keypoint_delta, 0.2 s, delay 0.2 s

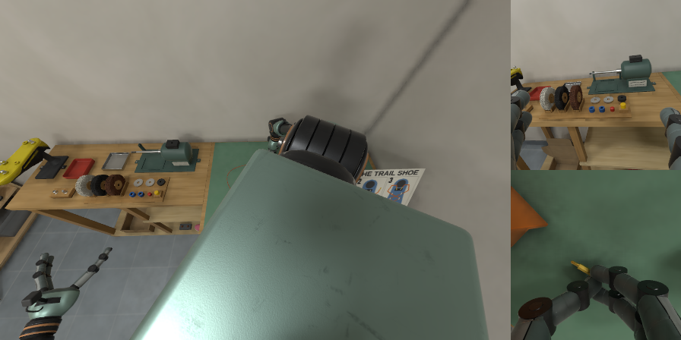R 109 821 634, 0 100 0, -60 0 -80, 0, tips 0 -3 143, 12 3 145, -12 2 145. L -537 574 59, -19 19 96, 97 20 15, 126, tips 0 75 145, 12 -74 147, -12 -74 147. Base. Head -62 57. Camera 1649, 0 84 54, 100 0 0

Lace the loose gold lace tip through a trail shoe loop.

R501486498500501501500501501t500516491i500487493m500487493 L501499500500501499500500499 B500500500 E501500
